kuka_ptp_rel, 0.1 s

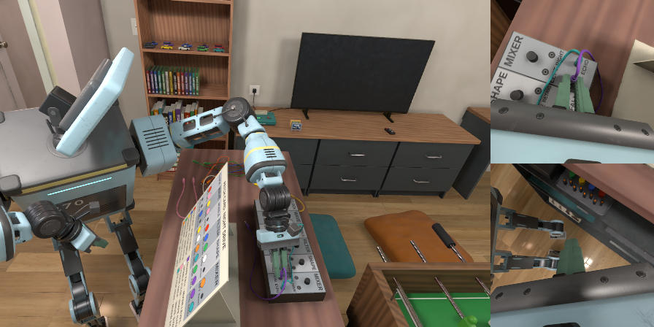R joints 139 30 -102 137 -79 45 -5, 283 9 61, -16 50 -85, 95 31 0, 0. L joints -12 131 20 91 127 -28 -9, 636 406 67, 54 -19 -82, -35 -94 -1, 9. Torso joints 346. Base. Camera 1005 -9 781, -68 48 -55, 54 84 7

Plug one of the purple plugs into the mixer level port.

R: PTP_REL {A1 -0.02, A2 0.00, A3 0.01, A4 -0.06, A5 0.06, A6 0.02, A7 -0.08}
R: GRIP(0.3)
L: PTP_REL {A1 -0.32, A2 0.00, A3 0.07, A4 -0.07, A5 -0.06, A6 0.21, A7 -0.01}
L: GRIP(0.0)
